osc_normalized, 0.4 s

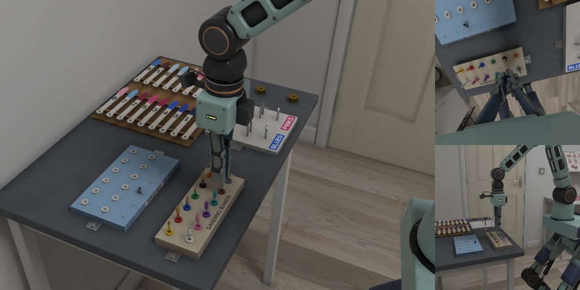R 440 -87 73, 0 0 -100, -16 -99 0, 6. Base. Camera 272 603 686, 19 -77 -61, -96 -26 2

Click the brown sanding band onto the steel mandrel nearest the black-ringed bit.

[-0.010, -0.008, -0.001, 0.000, 0.000, 0.000, 0.99, 0.000, 0.000, 0.000]
